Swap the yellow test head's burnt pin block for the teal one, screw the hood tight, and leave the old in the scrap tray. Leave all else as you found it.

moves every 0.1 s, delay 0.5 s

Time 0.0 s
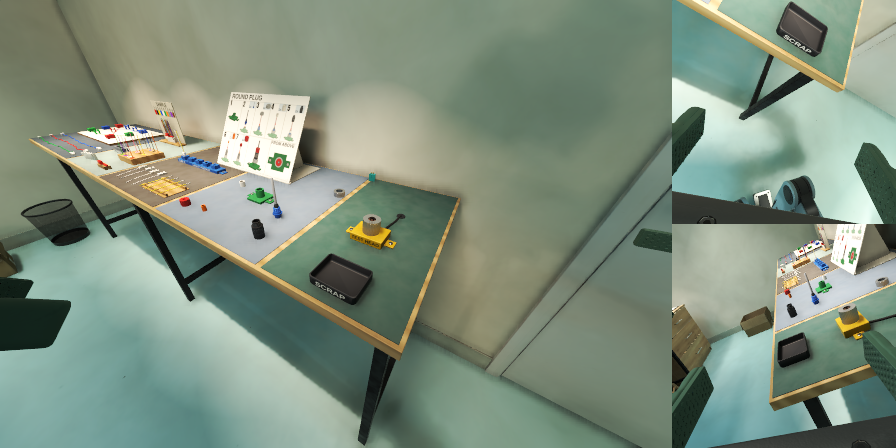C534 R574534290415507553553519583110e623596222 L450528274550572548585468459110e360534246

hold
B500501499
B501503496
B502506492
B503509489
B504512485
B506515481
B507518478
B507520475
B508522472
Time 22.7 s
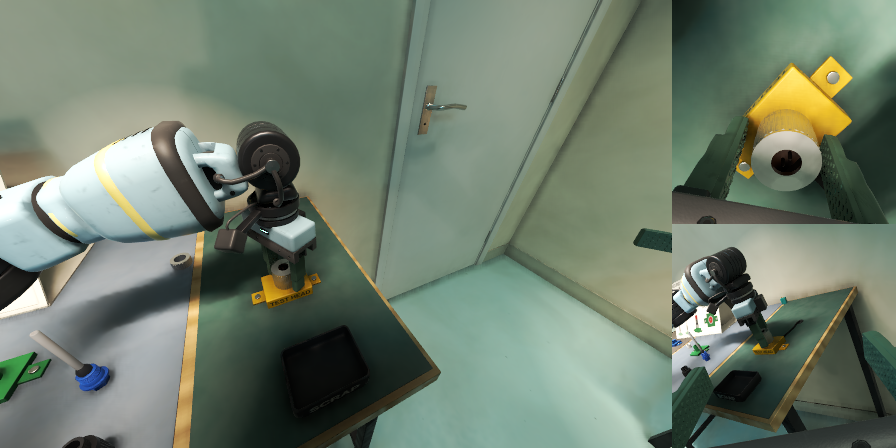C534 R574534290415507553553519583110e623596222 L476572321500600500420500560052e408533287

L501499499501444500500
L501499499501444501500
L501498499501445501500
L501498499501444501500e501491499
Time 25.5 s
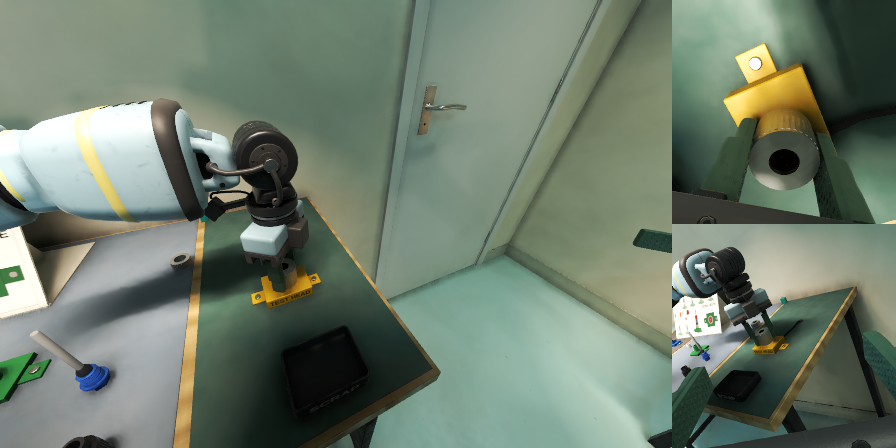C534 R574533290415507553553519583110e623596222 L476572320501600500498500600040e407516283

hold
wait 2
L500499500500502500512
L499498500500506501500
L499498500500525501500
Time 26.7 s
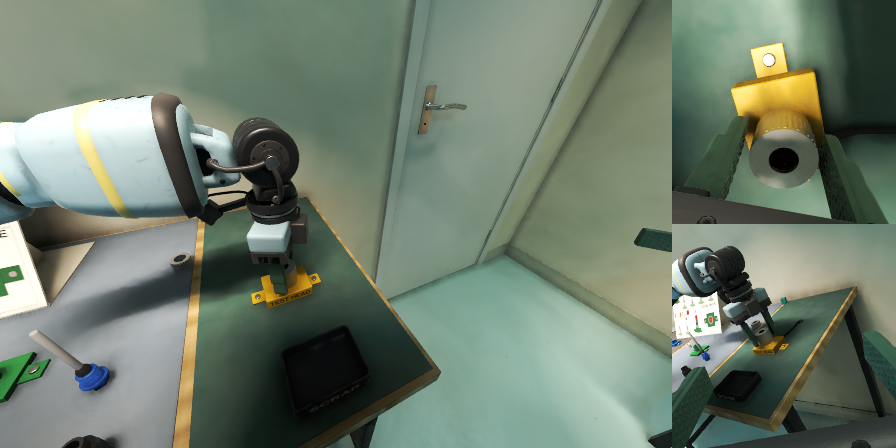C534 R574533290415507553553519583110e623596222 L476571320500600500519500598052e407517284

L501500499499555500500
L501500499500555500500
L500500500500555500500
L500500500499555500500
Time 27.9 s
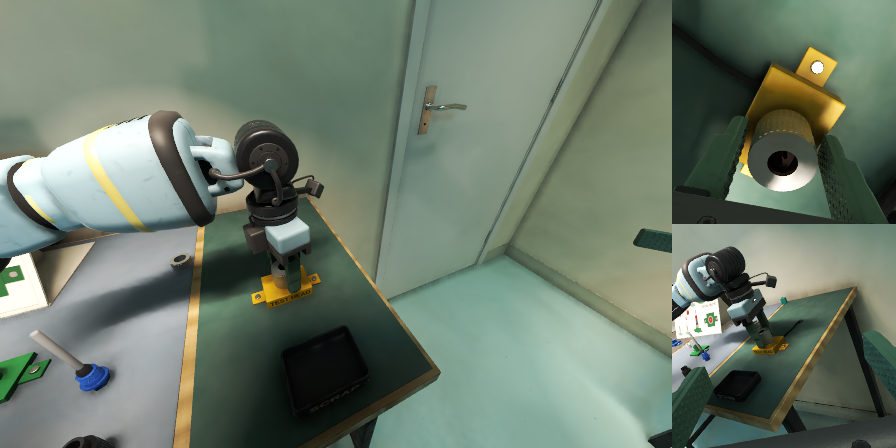C534 R574534290415507553553519583110e623596222 L476572321501600500545500411052e407527286

L500500501499555500500
L500500500499555500500
L500500500499556499500
L500500500499556499500e499503500
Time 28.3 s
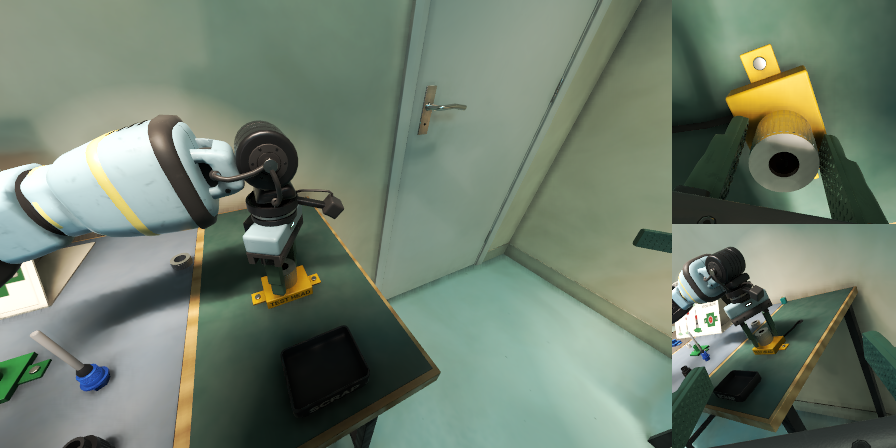C534 R574534290415507553553519583110e623596222 L476572320500600500455500411052e407530287

L500500500500555500500
L500500499500554500500
L500500499499551500500
L500500500499533500500
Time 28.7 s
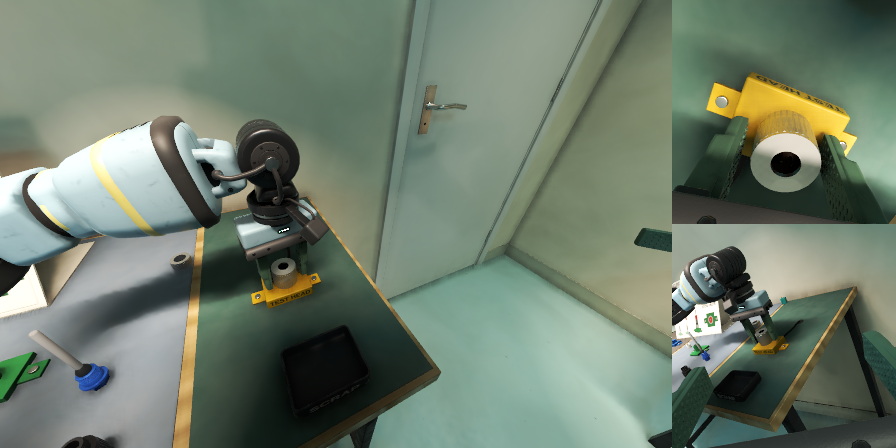C534 R574533290415507553553519583110e623596222 L476571320500600499404500473052e407531287

hold
hold
hold
L500500500500499500460
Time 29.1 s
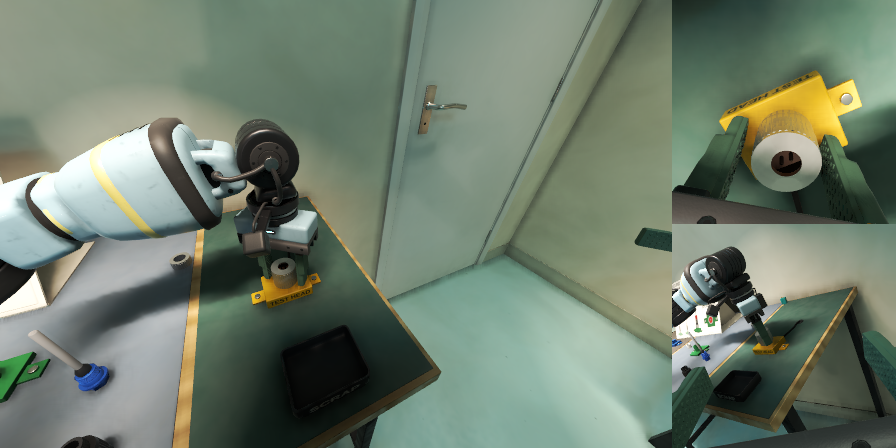C534 R574533290415507553553519583110e623596222 L476571320500600500410500543052e407532287

L500500500500494500460
L500500500501475500460
L501500499501456500490e499494499
L501499499501447500490
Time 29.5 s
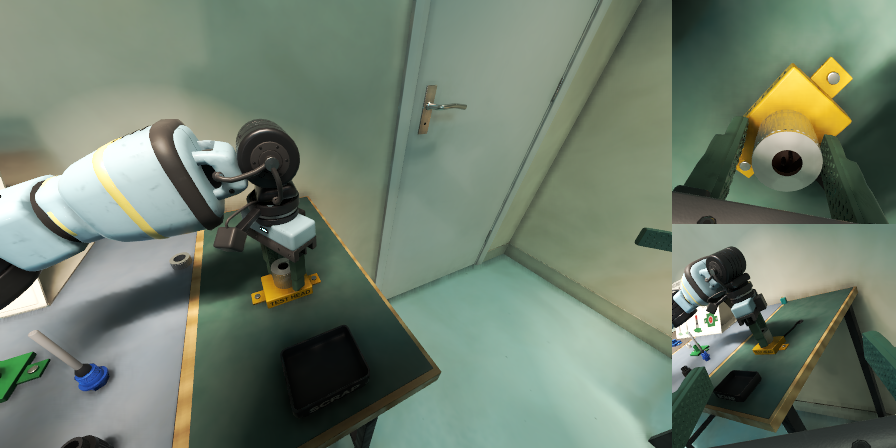C534 R574533290415507553553519583110e623596222 L476571320500600499420500560052e408533287

L501499499501444501490
L501499499501444501500
L501498499501445501500
L501498500500445501500e501493499
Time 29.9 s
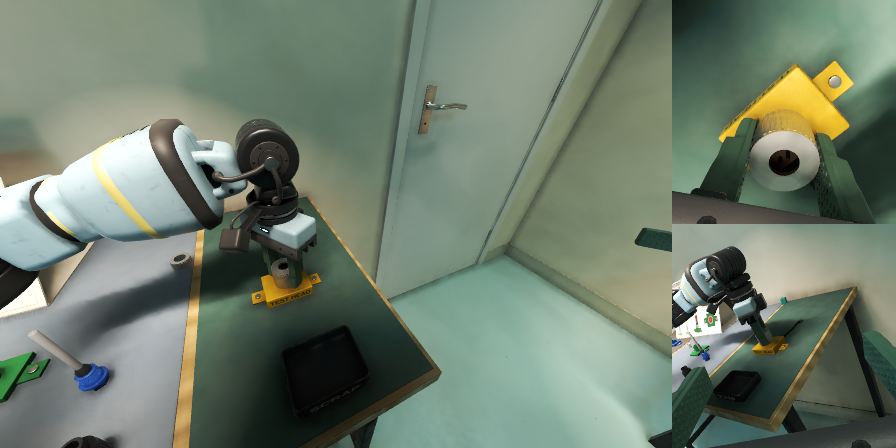C534 R574533290415507553553519583110e624596222 L475571320500600500407500538040e407532287

L501498500500444501500
L501498500501444501500
L501498500501444501500e501492499
L501498500501445500500
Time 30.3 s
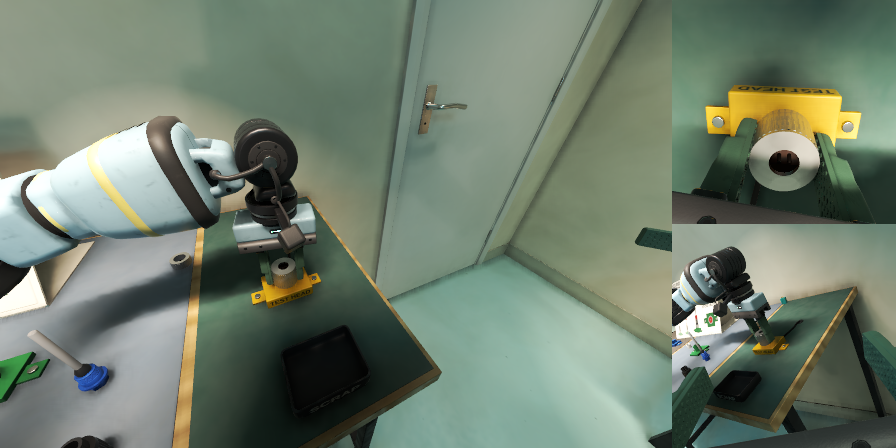C534 R574533290415507553553519583110e624595222 L475571320500600500409500458040e407530287

L501498500501445500500
L501498500501444500500
L501498500501445500500e500490498
L501498500501446500500
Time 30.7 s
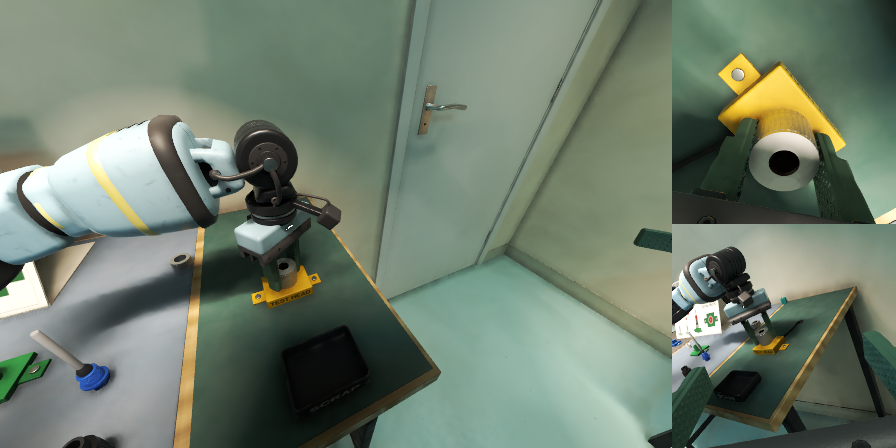C534 R574533290415507553553519583110e623596222 L475571321500600500471500404040e407528286

L501498500501445501500
L500498500501444501500
L500498500501444501500
L500498500501445501500
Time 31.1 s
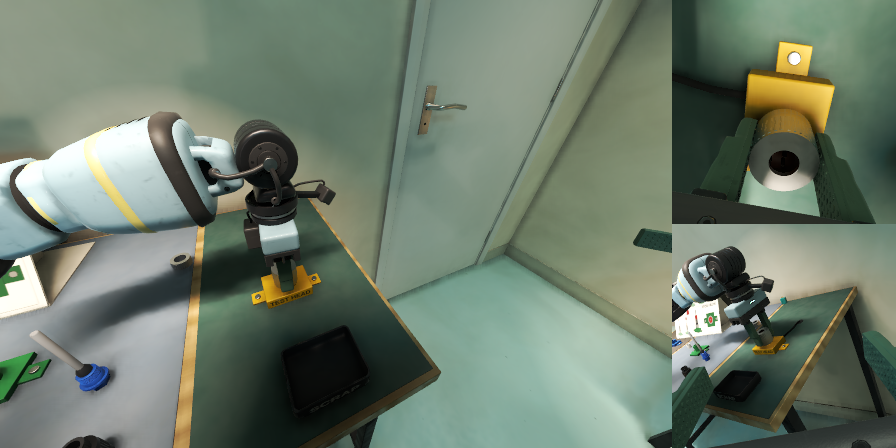C534 R574534290415507553553519583110e623596222 L475571320501600500551499414040e407525286

L500498500501445501500e502490498
L500498500501444501500
L500498500501445502500
L500498500501445501500e504488498
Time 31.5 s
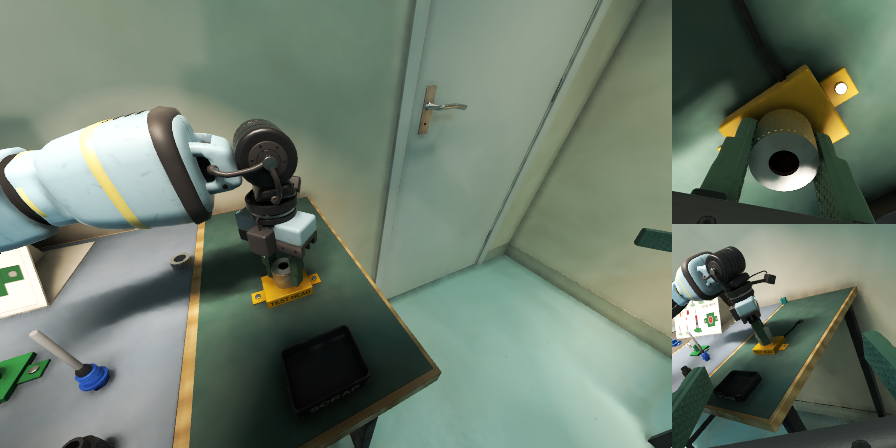C534 R574533290415507553553519583110e623596222 L476571320501600500598499479040e407523285

L500498500500445501500
L500498500500445501500
L500498500501448501500
L500498501500467500500
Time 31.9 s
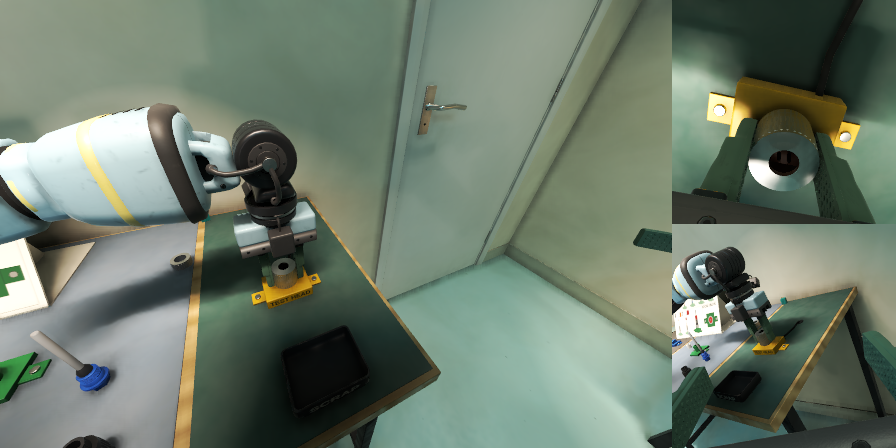C534 R574534290415507553553519583110e623596222 L476572320501600500581499558040e407520285

hold
L500498501500498500500
hold
hold
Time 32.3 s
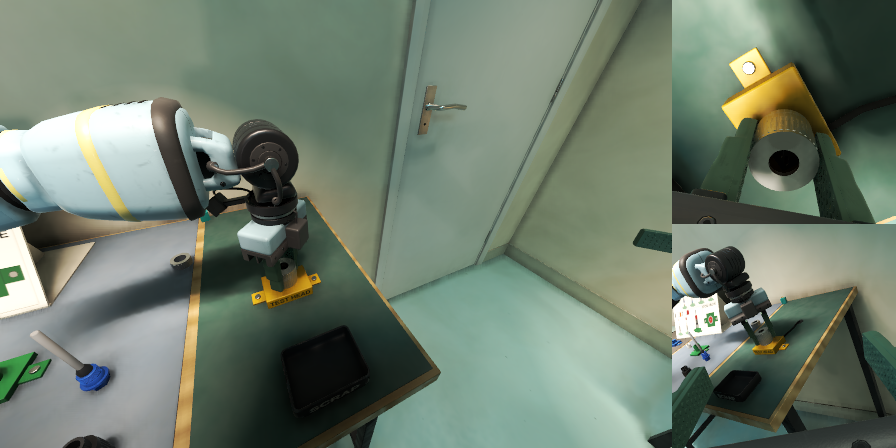C534 R574534290415507553553519583110e623596222 L476572320500600500513500599040e408516284

L500500500
hold
hold
hold
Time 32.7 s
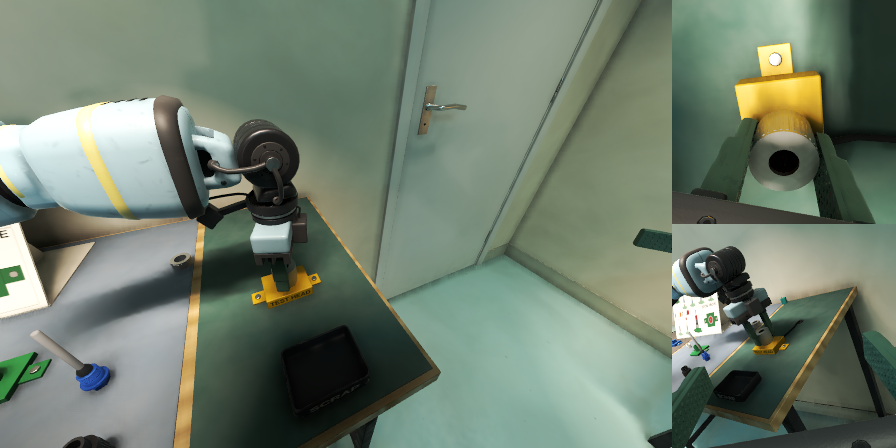C534 R574534290415507553553519583110e623596222 L476572320500600500493500600040e408516284

L500499500500501500512
L500498501500506500500
L500498501500525500500
L500500500500545500500
L500501499499554500500
L500501500499555500500
L500501500500555500500
L500501500500556500500e499505501
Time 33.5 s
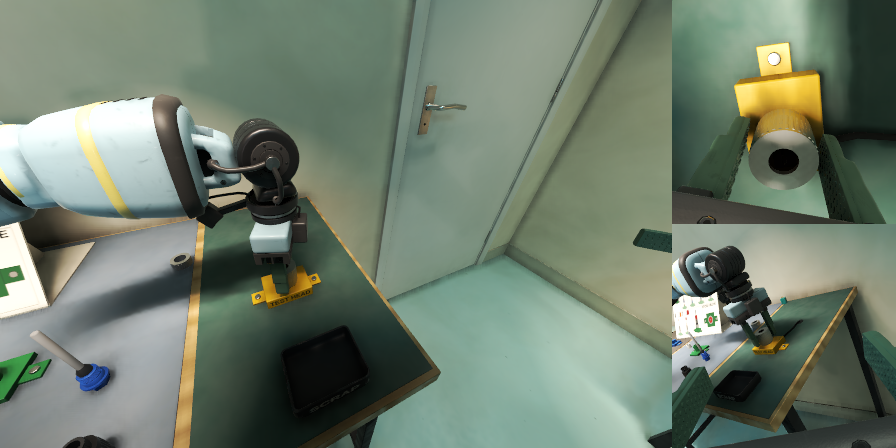C534 R574534290415507553553519583110e623596222 L476571321500600500509500600052e408516284

L500501499499555500500
L501500500499555500500
L500500500499555500500
L500500500500555500500
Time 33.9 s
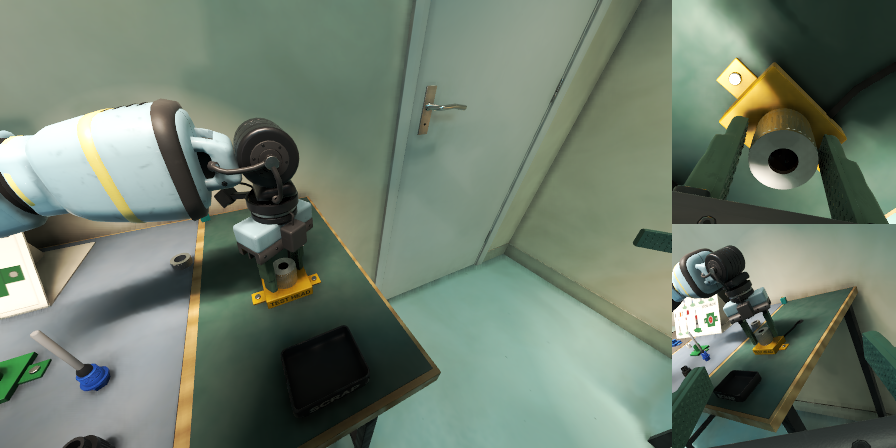C534 R574534290415507553553519583110e623596222 L476571321500600500572500569052e407521285

L500500500500555500500
L500501500499555500500e500505501
L500501500499555500500
L501500500499555499500
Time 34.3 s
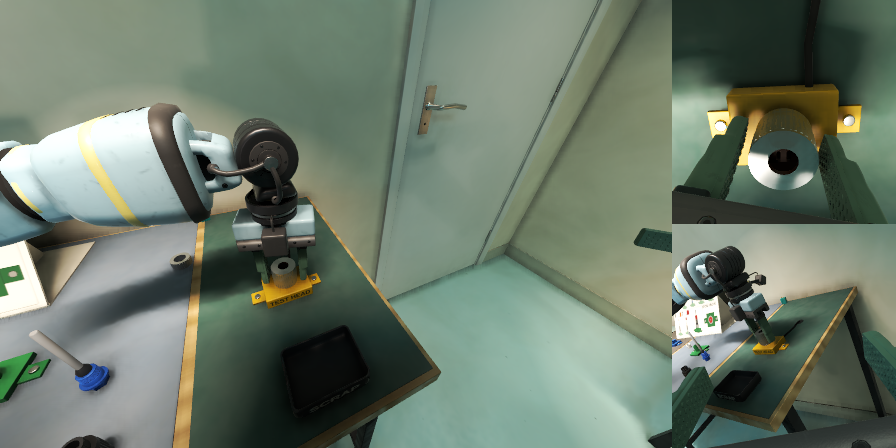C534 R574533290415507553553519583110e623596222 L476571321500600500600500493052e407523285

L500500499499556499500
L500500500499555500500
L500500500500555500500e501503501
L501500500500555500500
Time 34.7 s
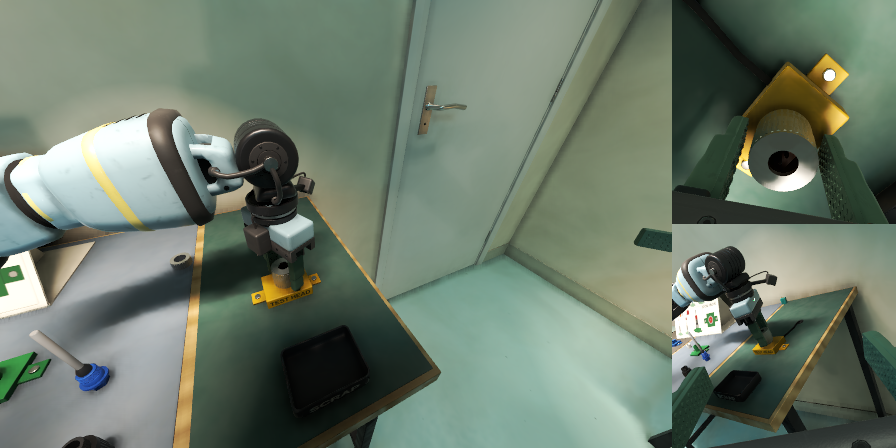C534 R574534290415507553553519583110e623596222 L475572321500600500563500422052e407526286

L500500500499555500500
L500500500499555500500
L500500500499555500500e500501500
L500500499499555500500
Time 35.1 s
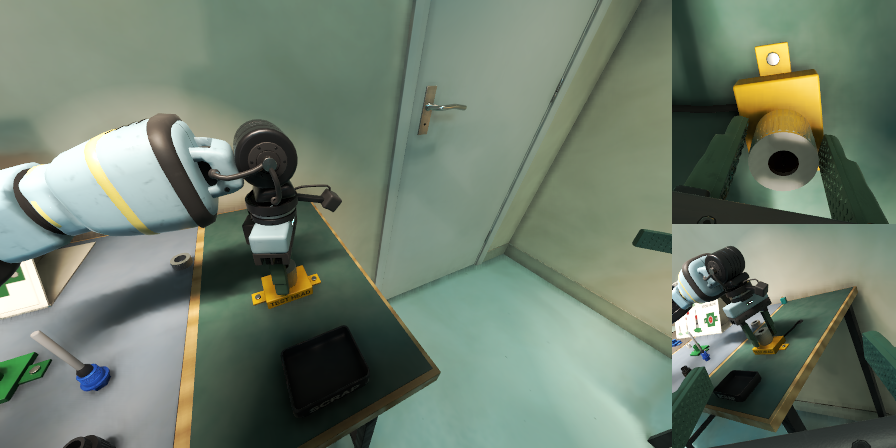C534 R574534290415507553553519583110e623596222 L476572321500600500484500401052e407529287

L500500500499555500500
L500501500499555499500
L500500500499555499500
L500500500500551500500
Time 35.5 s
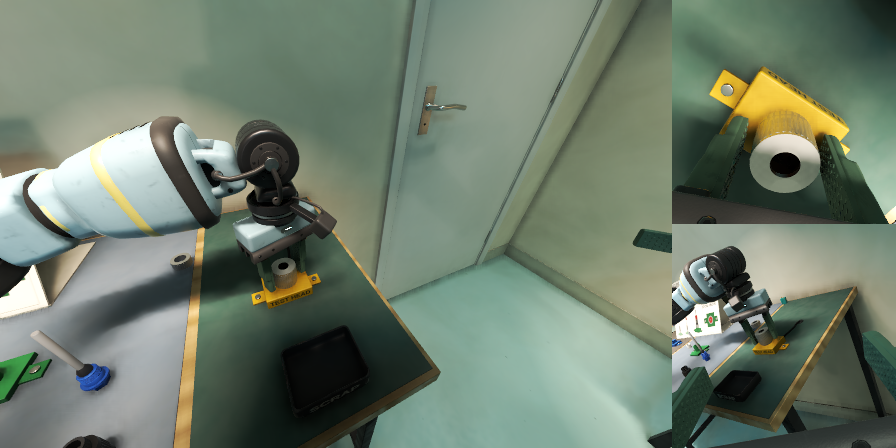C534 R574534290415507553553519583110e623596222 L476571321500600500416500445052e407530287

L500500500500533500500
hold
hold
hold
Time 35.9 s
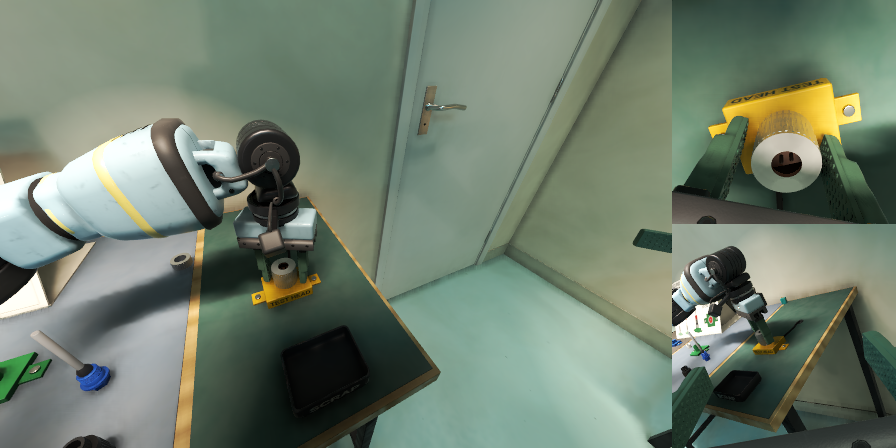C534 R574534290415507553553519583110e623596222 L476572320500600499403500525052e407532287

L500500500500499500460
L500500500500494500460
L500500500500475500460
L501499499501456500490e499494499
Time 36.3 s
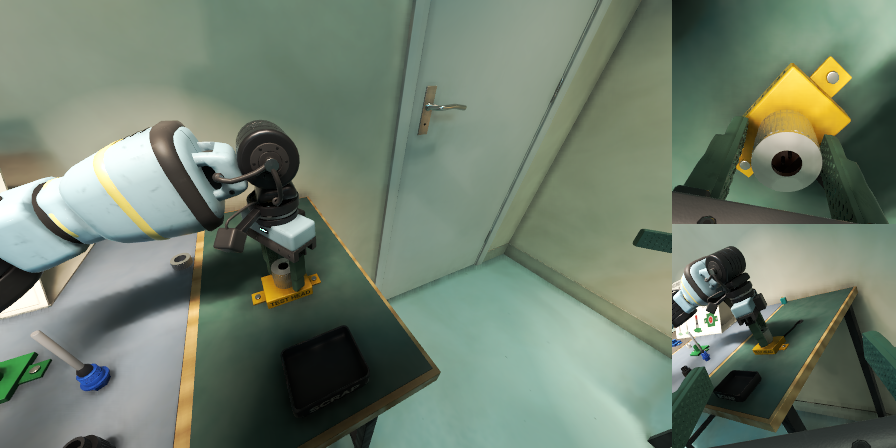C534 R574534290415507553553519583110e623596222 L476571320500600500420500560052e408533287

L501499499501447500490
L501499499500445501490
L501498500500445501500
L501498500501445501500e500494499
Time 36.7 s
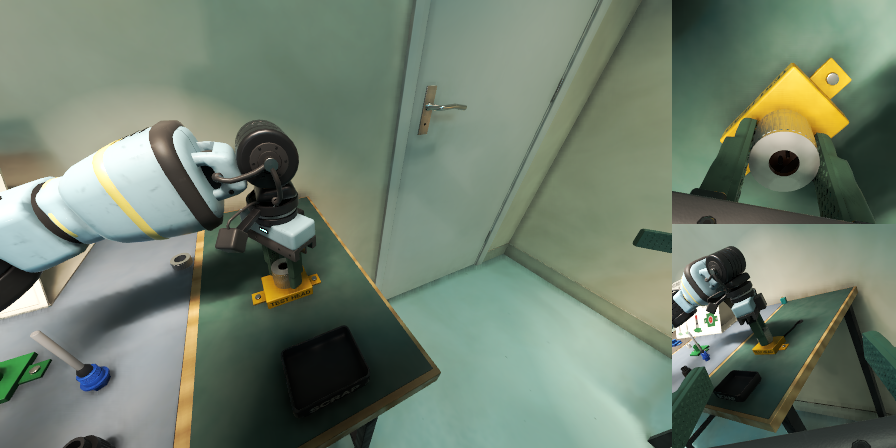C534 R574534290415507553553519583110e623596222 L475571321500600500407500538040e408533287

L501498500501444501500
L501498500501445501500
L501498500500444501500e501492499
L501498500500445501500
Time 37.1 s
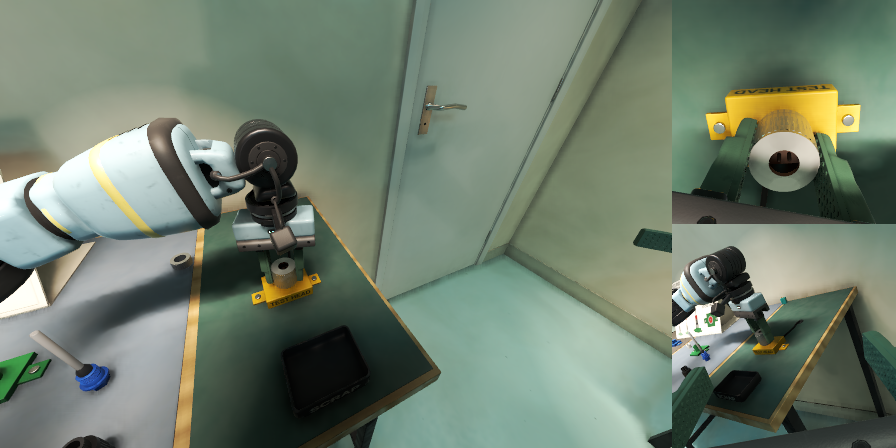C534 R574534290415507553553519583110e623596222 L475571321501600499409501458040e407531287

L501498500501445501500
L501498500501445501500
L501498500500445501500e500492498
L501498500501445501500
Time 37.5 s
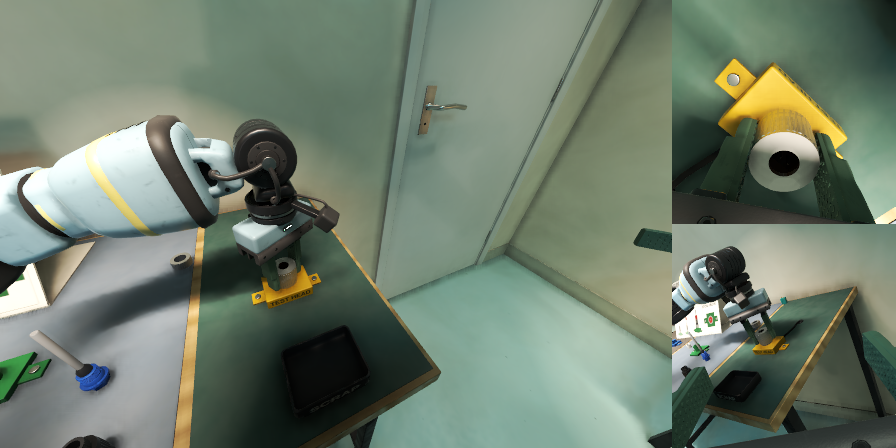C534 R574533290415507553553519583110e623596222 L475571321501600500461500408040e407529286

L501498500501445501500
L501498500501444501500
L500498500501445501500e502491499
L500498500501445501500
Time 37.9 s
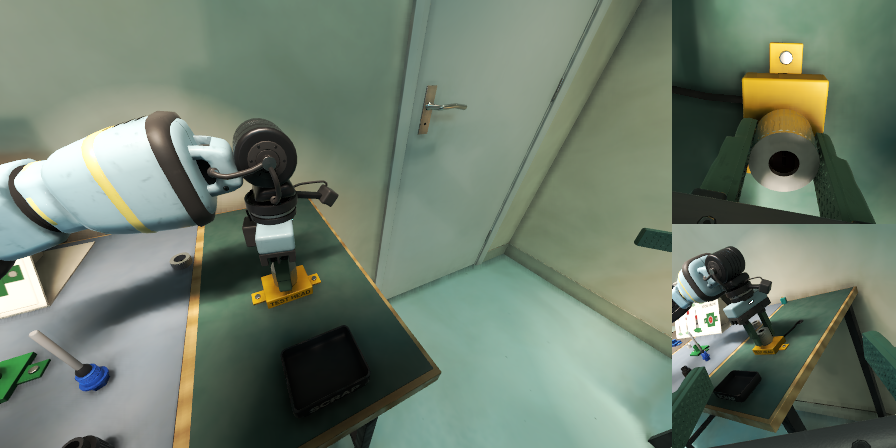C534 R574534290415507553553519583110e623596222 L476571321501600500550499414040e407527286

L500498500501445501500
L500498500501445501500
L500497501501445502500e502488497
L500496501501445502500
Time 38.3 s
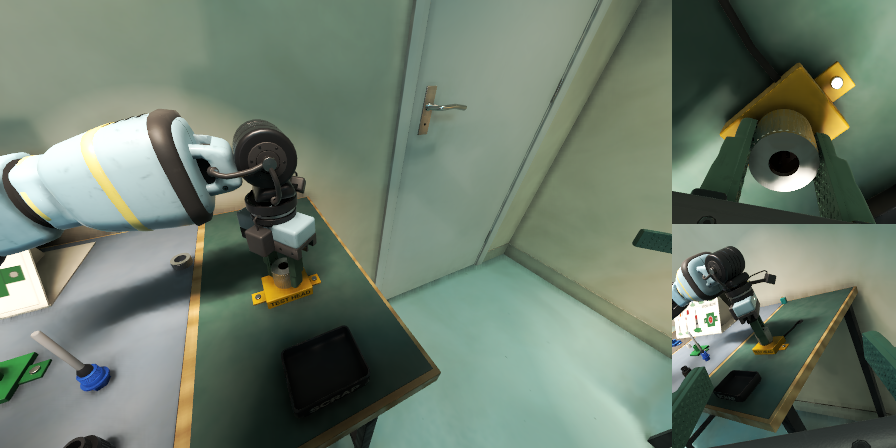C534 R574534290415507553553519583110e623596222 L476571320501600500598499479040e406524285

L500496501501445502500
L500495500500444501500
L500495500500444501500
L500494501500448501500e504487497
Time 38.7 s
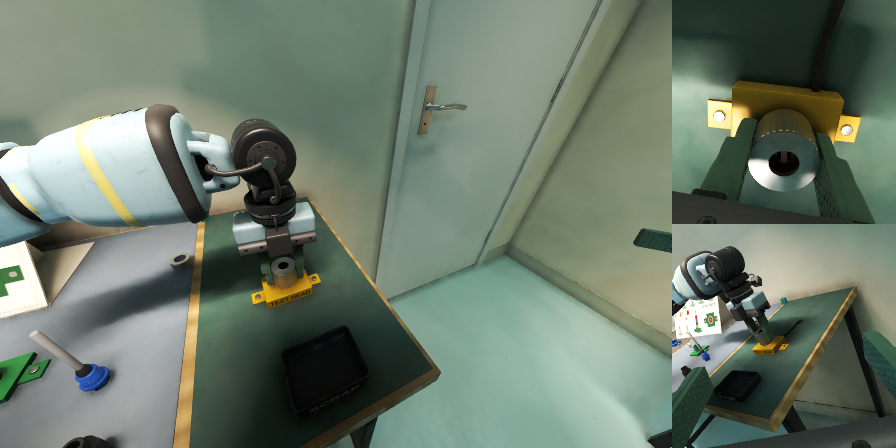C534 R574534290415507553553519583110e623596222 L476571320501600500587499549040e407521285

L500499500500468501500
L500500500
hold
L499500500500500500500
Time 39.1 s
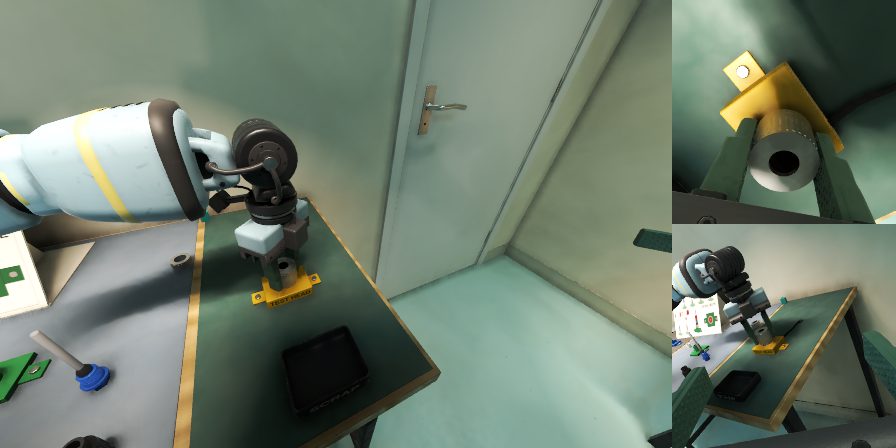C534 R574534290415507553553519583110e623596222 L476570320500600500522500598040e407517284

hold
L500499500500501500500
L500491500500508500500
L500483500500515500500
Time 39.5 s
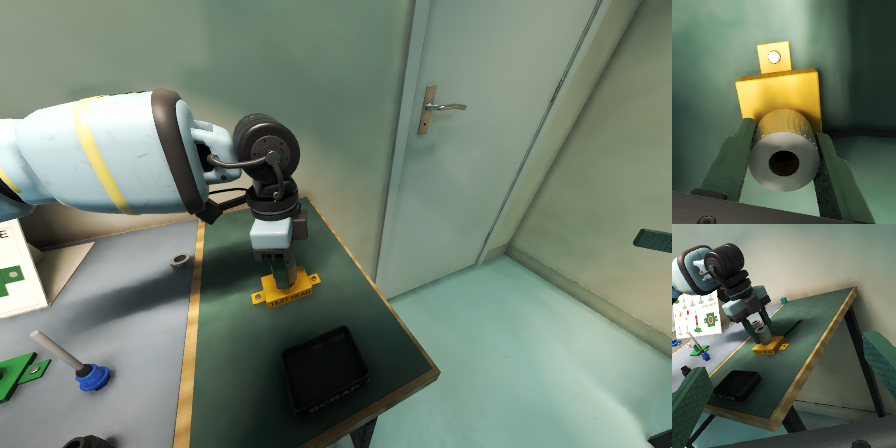C534 R574534290415507553553519583110e623596222 L476570321499600500494500600040e408515283

L500478500500518500500
L498478501500520500500
L486481506499523500500
L471486511499526500500
L457492516499528499500
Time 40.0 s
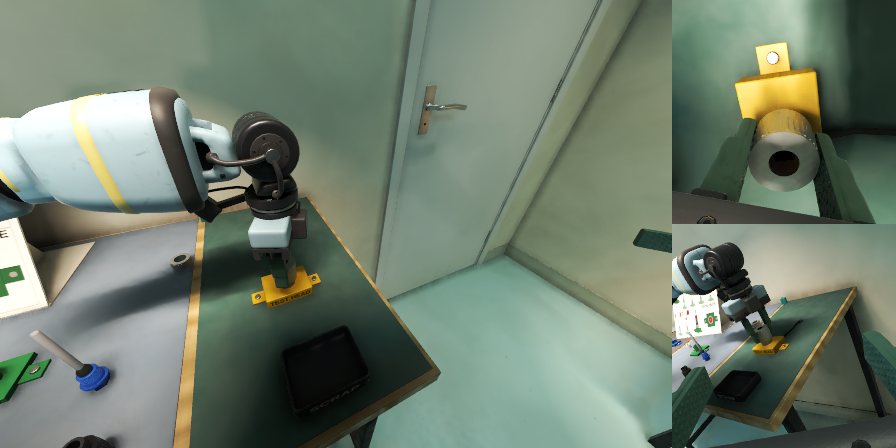C534 R574534290415507553553519583110e623596222 L475567321499600500502500600040e408514283

L452501518500530500500
L460516515500532500500
L472531510500533500500
L485539505500529501500
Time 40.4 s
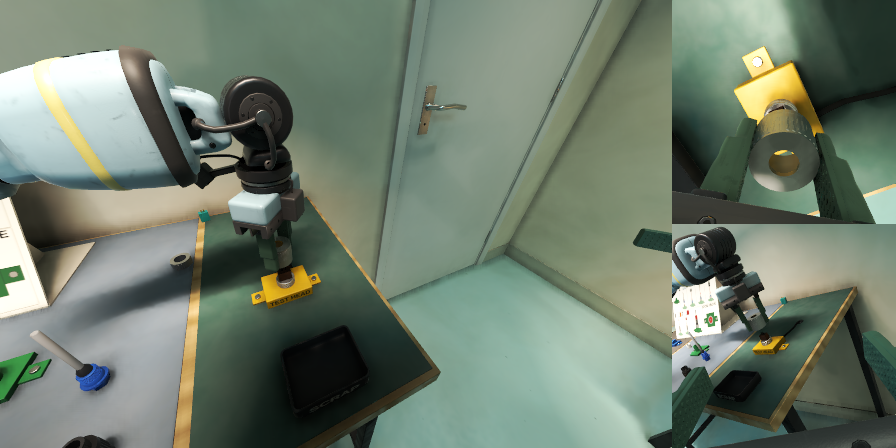C534 R574534290415507553553519583110e623596222 L471559322499600500534500594040e405513282

L495537501500522500500
L500526500500514500500e496510500
L501515500500508500500
L501510500500504500500
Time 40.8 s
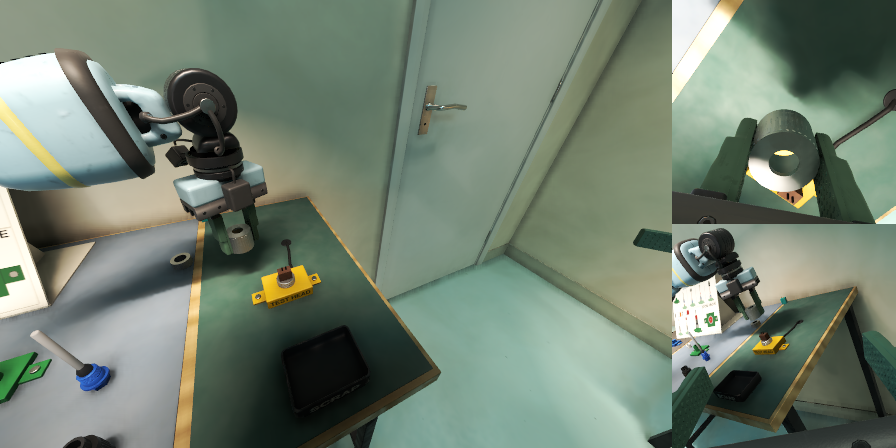C534 R574534290415507553553519583110e623596222 L454562329500600500572500569040e395520279

L500509500500502500500
L500505500500501500500
hold
hold
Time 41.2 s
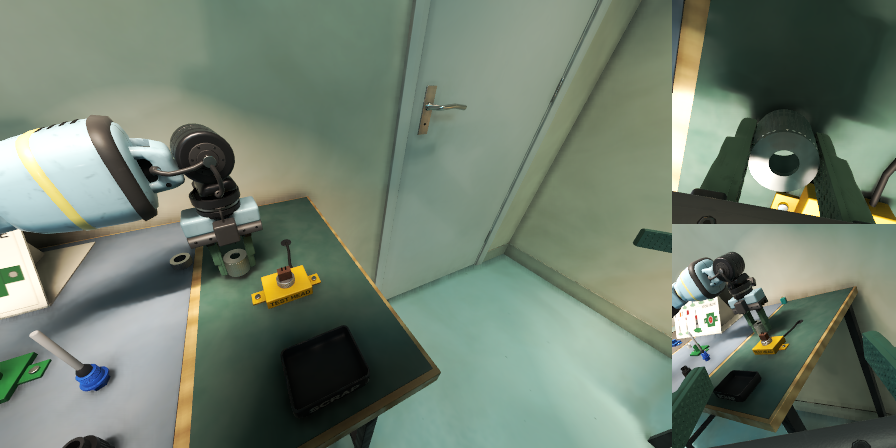C534 R574534290415507553553519583110e623596222 L451576330500600500589500546040e393526280

L500500500500500500500
hold
hold
hold
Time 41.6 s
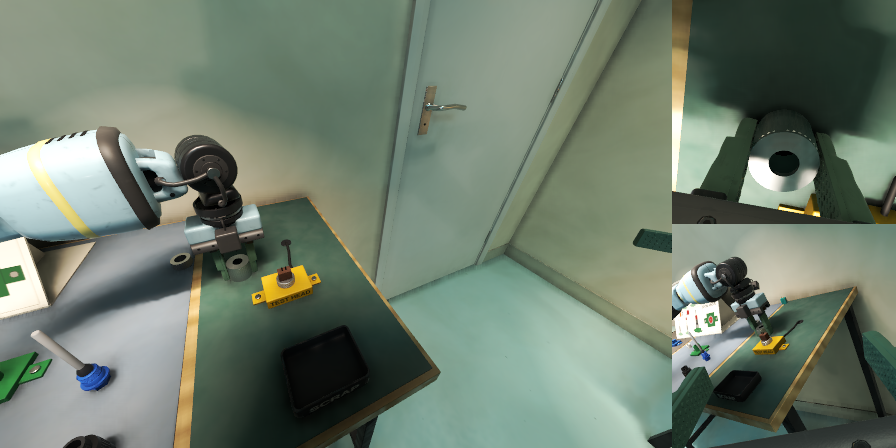C534 R574534290415507553553519583110e623596222 L451578330500600501591499543040e393527280

L500500500500500500518
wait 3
L500497500
L500489500
L500479500
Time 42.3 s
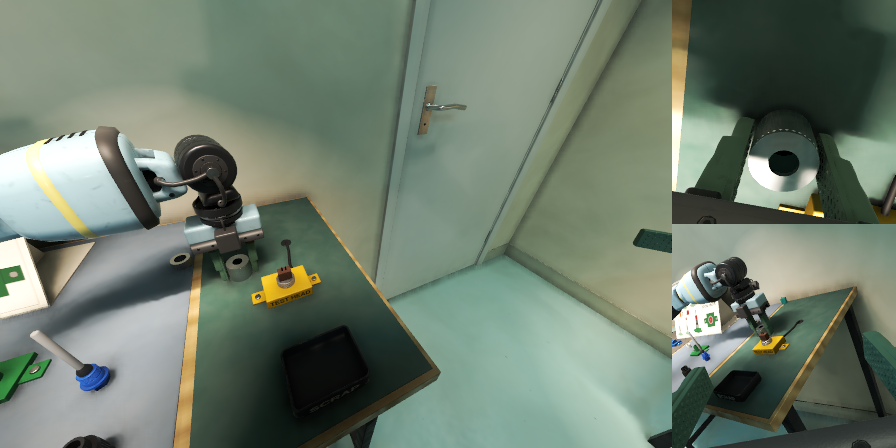C534 R574534290415507553553519583110e623596222 L451578330500600501591499542058e392527280

L500472500
L504468498501500501497
L512467495505500503500
L522473489511500506494
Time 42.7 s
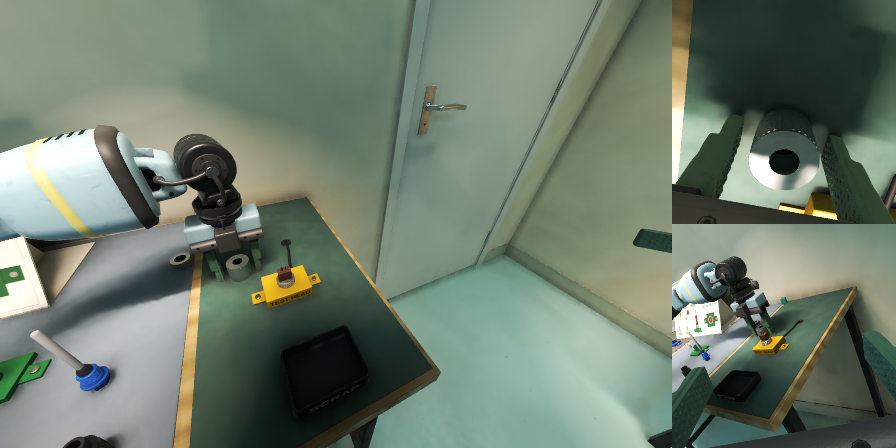C534 R574534290415507553553519583110e623596222 L451575330500600501591499542058e393526279

L533487484517501508500
L540498480520501509494
L540502480520501510500e527481505
L537501482518501509500e531480505
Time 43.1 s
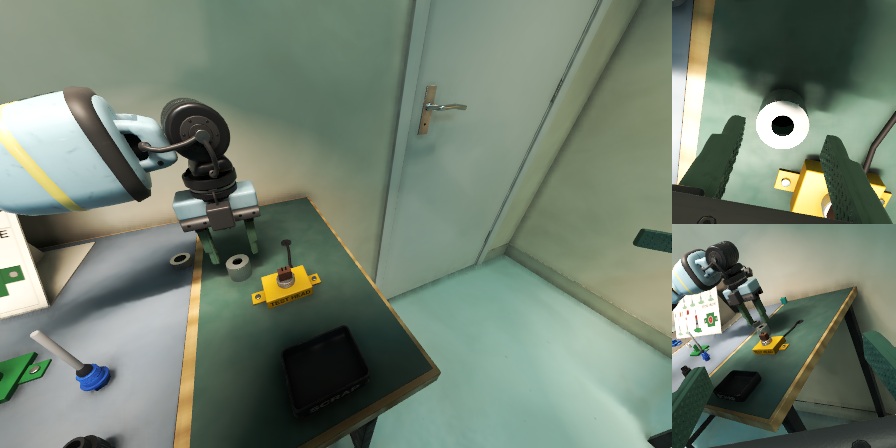C534 R574534290415507553553519583110e623596222 L453563329499600504591500542055e395520279

L528500485514501507500e528485504
L517501490509500504500e520490502
L508501496504500501500e509496501
L502500500501500500497
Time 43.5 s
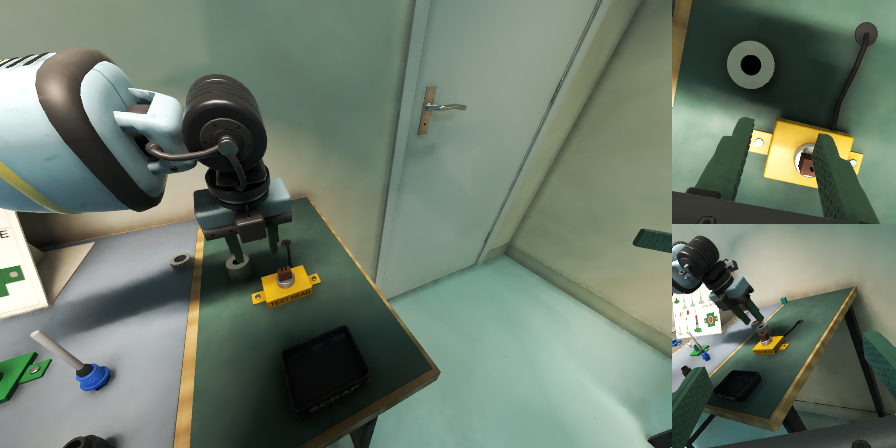C534 R574534290415507553553519583110e623596222 L471560320484592535591500541044e403511280

L500500500500500500497
hold
hold
hold
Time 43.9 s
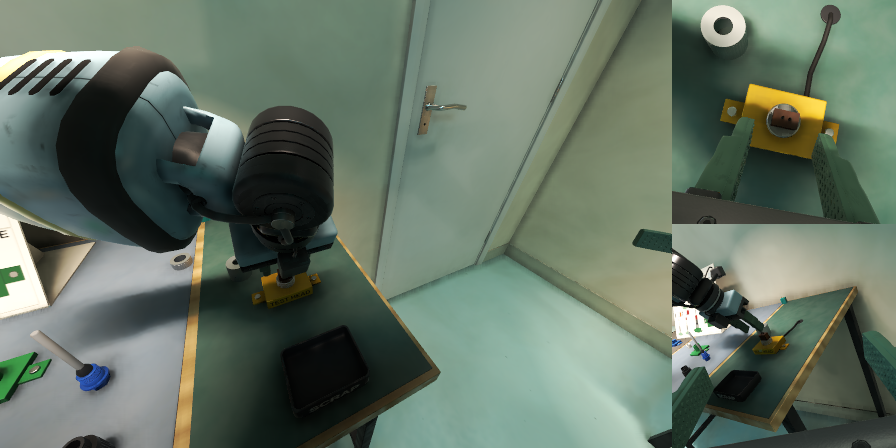C534 R574534290415507553553519583110e623596222 L477560316480587545591500541044e412507281

L498508504
L496516508
L495518509
L496514507500501500500
L497512506
L497510505
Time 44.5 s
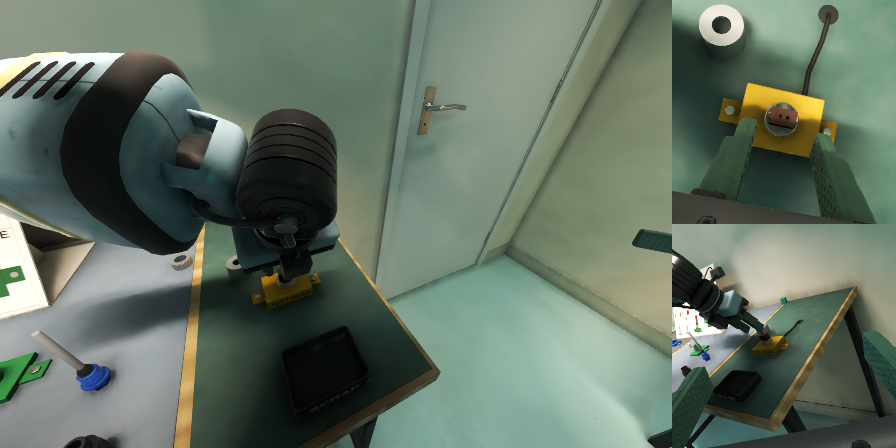C534 R574534290415507553553519583110e623596222 L477561317480587546591500541041e412508282

L498506503
hold
L500500500
hold
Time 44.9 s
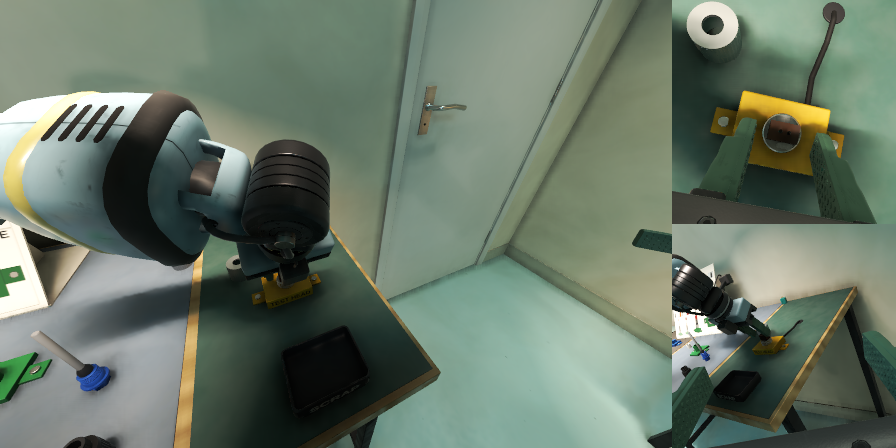C534 R574534290415507553553519583110e623596222 L476568320480587545591500540041e411512283

L500500500500500500460
hold
hold
hold
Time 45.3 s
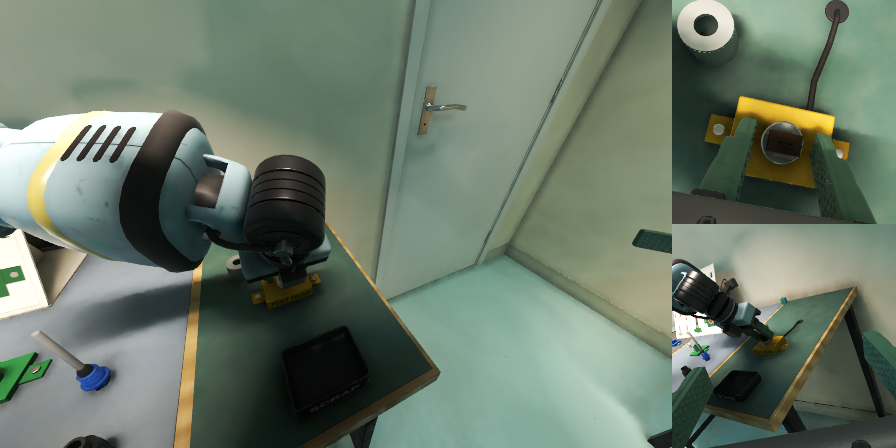C534 R574534290415507553553519583110e623596222 L475570321480587546592500540041e410513283

L500499500
L500494500
L500487500
L501477499
L503475495499502500500
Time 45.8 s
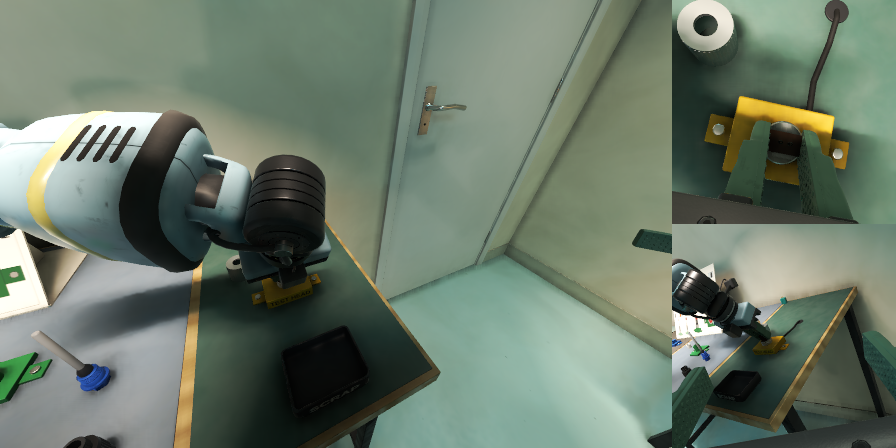C534 R574534290415507553553519583110e623596222 L475570321480587546592500540021e410513283

L511483482498508500500
L519490468498515500500e501489495
L523496460499519500500e502499500
L525499458499520499500e503509505
L525501458499520499500
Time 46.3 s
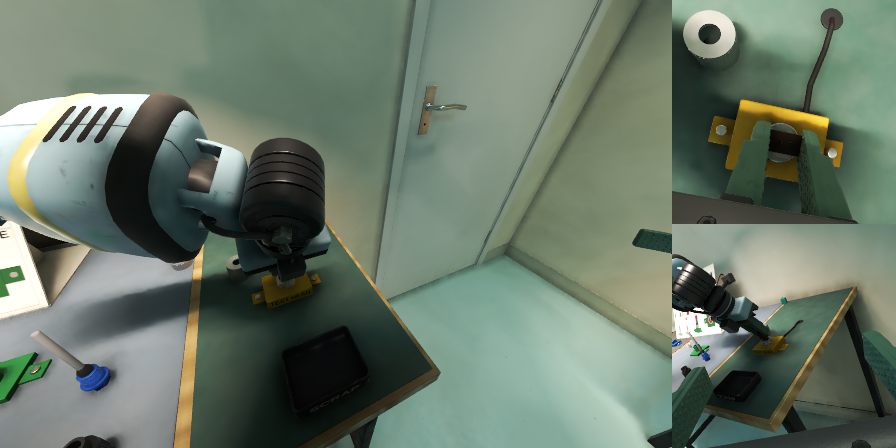C534 R574534290415507553553519583110e623596222 L475563321481587546592500540021e410509282

L524501458500519500500
L523505461501518500500
L520511467501516500500
L512516480500511500500
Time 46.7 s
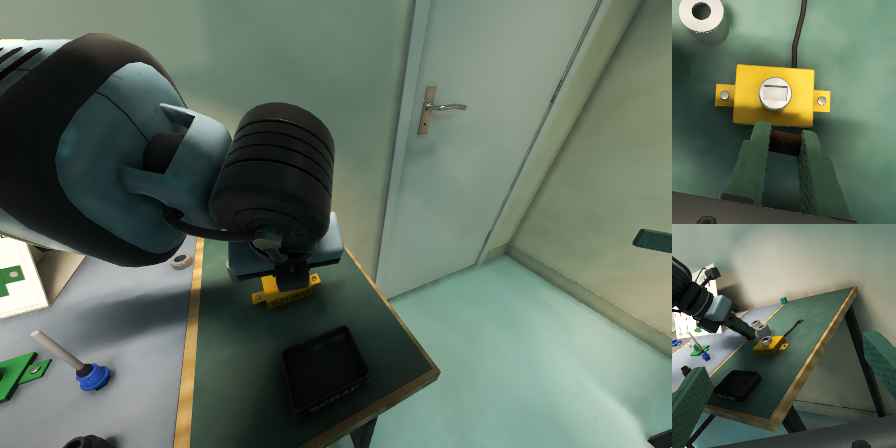C534 R574534290415507553553519583110e623596222 L485559304493588548599500514021e411509282

L504517493
L500511499
hold
L500500500
